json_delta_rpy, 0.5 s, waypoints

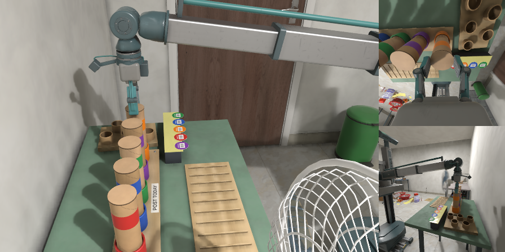R 1007 -63 204, 0 1 -100, 0 -100 -1, 52. Base. Camera 923 722 599, -8 -85 -51, -100 9 0

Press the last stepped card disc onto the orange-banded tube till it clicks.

{"arm": {"position": {"x": -0.7, "y": 0.5, "z": 6.0}, "rotation": {"roll": -0.6, "pitch": 0.1, "yaw": 0.3}, "grip": 0.46}, "base": {"forward": -0.6, "left": 0.0, "turn_left": 0.0}}
